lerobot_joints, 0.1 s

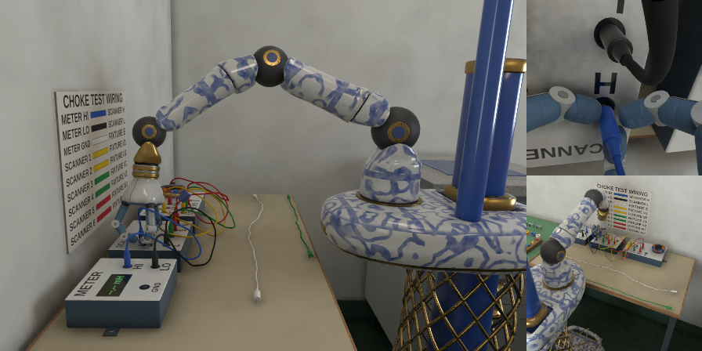R joints 11 60 28 72 -16 48 -53, 653 95 862, 7 21 -98, 39 89 22, 14, tips 0 -19 132, 11 6 132, -11 7 131. Torso joints 564. Base. Camera 410 951 1210, -4 -98 -21, -100 3 3
{"j1.pos": 11.2, "j2.pos": 59.9, "j3.pos": 27.7, "j4.pos": 71.6, "j5.pos": -16.1, "j6.pos": 48.2, "j7.pos": -53.5, "grip.pos": 10, "thumb_x.pos": 0.0, "thumb_y.pos": -19.1, "thumb_z.pos": 132.0, "index_x.pos": 10.7, "index_y.pos": 6.4, "index_z.pos": 131.5, "middle_x.pos": -10.7, "middle_y.pos": 6.7, "middle_z.pos": 131.1, "t1.pos": 563.6, "forward.pos": 0.0, "left.pos": 0.0, "turn_left.pos": 0.0}

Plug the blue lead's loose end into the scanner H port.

{"j1.pos": 11.3, "j2.pos": 59.9, "j3.pos": 27.8, "j4.pos": 71.7, "j5.pos": -16.1, "j6.pos": 48.1, "j7.pos": -53.5, "grip.pos": 20, "thumb_x.pos": 0.0, "thumb_y.pos": -20.8, "thumb_z.pos": 133.0, "index_x.pos": 19.1, "index_y.pos": 11.1, "index_z.pos": 132.8, "middle_x.pos": -19.5, "middle_y.pos": 10.8, "middle_z.pos": 132.4, "t1.pos": 563.5, "forward.pos": 0.0, "left.pos": 0.0, "turn_left.pos": 0.0}
